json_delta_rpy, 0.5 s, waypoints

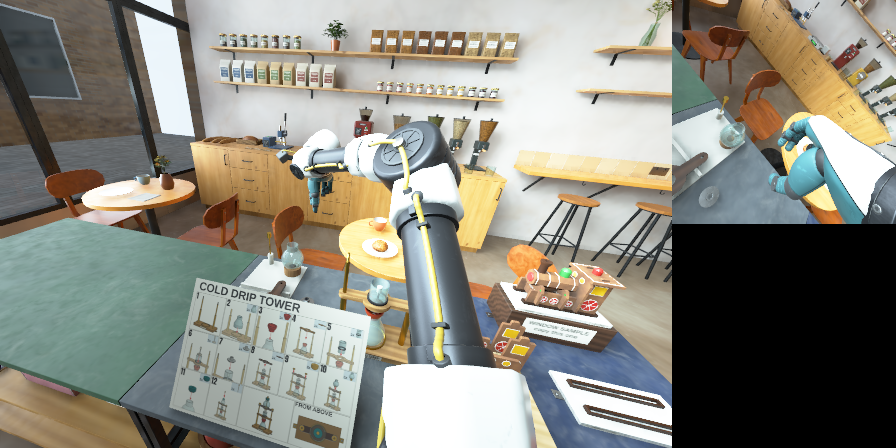R 522 -669 1131, 0 -3 -100, 62 -78 3, 43, tips 15 18 124, 24 75 125, 6 75 125, -10 40 66, -21 39 59. Base. Head -57 23. Camera 87 -83 1416, 46 -77 -43, -84 -54 7

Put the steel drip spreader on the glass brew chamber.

{"arm": {"position": {"x": -0.9, "y": -0.5, "z": -0.4}, "thumb": {"thumb_x": 0.1, "thumb_y": 0.1, "thumb_z": 0.0}, "index": {"index_x": 0.0, "index_y": 0.1, "index_z": 0.0}, "middle": {"middle_x": 0.0, "middle_y": -0.1, "middle_z": 0.0}, "ring": {"ring_x": -0.1, "ring_y": -0.1, "ring_z": 0.0}, "little": {"little_x": -0.4, "little_y": 0.1, "little_z": 0.0}}, "base": {"forward": 44.2, "left": -1.5, "turn_left": -1.1}, "head": {"pan": 0.1, "tilt": 0.0}}
